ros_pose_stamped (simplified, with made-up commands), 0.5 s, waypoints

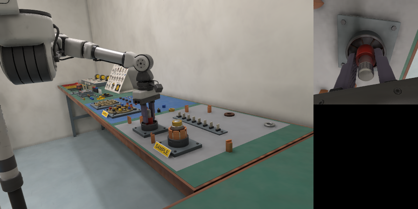R 613 128 55, 0 1 -100, -94 -34 0, 30. Base. Camera 240 -616 305, 47 85 -23, 86 -50 -8
pose: {position: {x: 0.6133, y: 0.1278, z: 0.0549}, orientation: {x: -0.818, y: 0.575, z: 0.001, w: 0.003}}
gripper: {position: 0.0300}
base: {forward: 0.0000, left: 0.0000, turn_left: 0.000}

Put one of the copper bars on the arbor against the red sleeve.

pose: {position: {x: 0.6133, y: 0.1278, z: 0.0639}, orientation: {x: -0.818, y: 0.575, z: 0.001, w: 0.003}}
gripper: {position: 0.0400}
